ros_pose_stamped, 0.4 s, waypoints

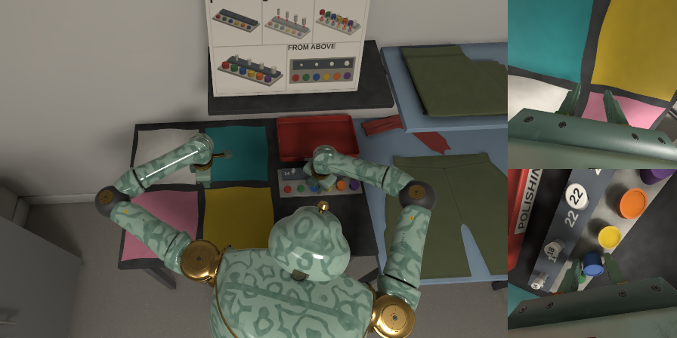R 541 -21 33, 1 0 -100, -45 -89 0, 42. L 439 356 97, 0 0 -100, -95 -31 0, 43. Base. Camera -35 61 1197, 45 12 -89, 26 -96 0
right_pose: {position: {x: 0.5409, y: -0.0211, z: 0.0328}, orientation: {x: -0.973, y: 0.232, z: -0.004, w: 0.001}}
right_gripper: {position: 0.0420}
left_pose: {position: {x: 0.4385, y: 0.3560, z: 0.0967}, orientation: {x: -0.809, y: 0.587, z: 0.000, w: 0.000}}
left_gripper: {position: 0.0428}
base: {forward: 0.0000, left: 0.0000, turn_left: 0.000}

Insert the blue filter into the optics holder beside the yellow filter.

right_pose: {position: {x: 0.5418, y: -0.0209, z: 0.0579}, orientation: {x: -0.973, y: 0.232, z: -0.004, w: 0.002}}
